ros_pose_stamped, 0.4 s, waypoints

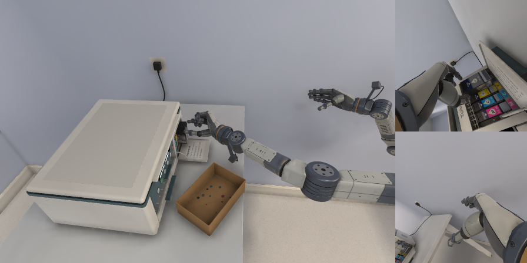R 505 -21 868, 62 77 -19, 78 -62 2, 96, tips 15 -12 123, 21 106 124, 4 106 125, -13 107 122, -28 104 102. L 711 484 869, 72 68 -11, -69 73 0, 28, tips 15 -17 124, 15 -77 126, 7 -43 73, -10 -41 63, -21 -39 58. Camera 102 838 1448, 64 -41 -65, -59 -81 -7
right_pose: {position: {x: 0.5054, y: -0.0211, z: 0.8685}, orientation: {x: -0.692, y: -0.340, z: -0.578, w: 0.269}}
right_gripper: {position: 0.0960}
right_thumb: {thumb_x: 0.0149, thumb_y: -0.0120, thumb_z: 0.1231}
right_index: {index_x: 0.0211, index_y: 0.1056, index_z: 0.1242}
right_middle: {middle_x: 0.0039, middle_y: 0.1063, middle_z: 0.1253}
right_ring: {ring_x: -0.0126, ring_y: 0.1067, ring_z: 0.1216}
right_little: {little_x: -0.0282, little_y: 0.1043, little_z: 0.1022}
left_pose: {position: {x: 0.7110, y: 0.4838, z: 0.8688}, orientation: {x: -0.276, y: 0.692, z: 0.247, w: 0.620}}
left_gripper: {position: 0.0280}
left_thumb: {thumb_x: 0.0148, thumb_y: -0.0172, thumb_z: 0.1244}
left_index: {index_x: 0.0151, index_y: -0.0770, index_z: 0.1256}
left_middle: {middle_x: 0.0066, middle_y: -0.0434, middle_z: 0.0731}
left_ring: {ring_x: -0.0101, ring_y: -0.0409, ring_z: 0.0628}
left_little: {little_x: -0.0214, little_y: -0.0388, little_z: 0.0578}

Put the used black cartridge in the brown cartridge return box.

left_pose: {position: {x: 0.7142, y: 0.4827, z: 0.8623}, orientation: {x: -0.280, y: 0.699, z: 0.242, w: 0.612}}
left_gripper: {position: 0.0303}
left_thumb: {thumb_x: 0.0153, thumb_y: -0.0155, thumb_z: 0.1243}
left_index: {index_x: 0.0155, index_y: -0.0787, index_z: 0.1255}
left_middle: {middle_x: 0.0066, middle_y: -0.0432, middle_z: 0.0738}
left_ring: {ring_x: -0.0100, ring_y: -0.0407, ring_z: 0.0662}
left_little: {little_x: -0.0214, little_y: -0.0393, little_z: 0.0590}
